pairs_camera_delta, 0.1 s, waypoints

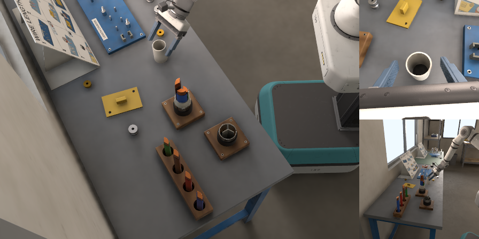R -69 -260 1429, -48 74 48, -68 -65 33, 81. Camera 1268, -4 -41 -91

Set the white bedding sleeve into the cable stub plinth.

position x=-2 y=+3 z=+4 rotation rx=+0.1 ry=+0.3 rz=+0.0
